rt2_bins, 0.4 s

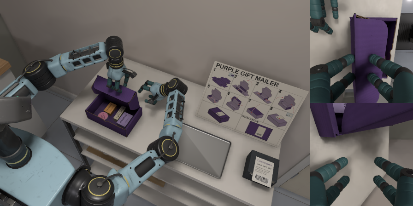R 634 -99 103, 7 73 -68, 12 67 74, 43, tips 19 -30 131, 19 29 131, -19 30 131, -19 -29 131. L 538 -14 212, 0 0 -100, -100 2 0, 22, tips 19 20 131, 19 -19 131, -19 -19 131, -19 19 130. Base. Camera -44 -445 1029, 56 24 -80, 44 -90 3

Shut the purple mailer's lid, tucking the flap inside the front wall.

0 130 134 125 124 123 132 156 128 128 128 128 128 128 128 128 128 128 128 128 128 128 128 128 128 128 210 128 129 128 128 127 129 128 126 129 128 130 129 128 128 128
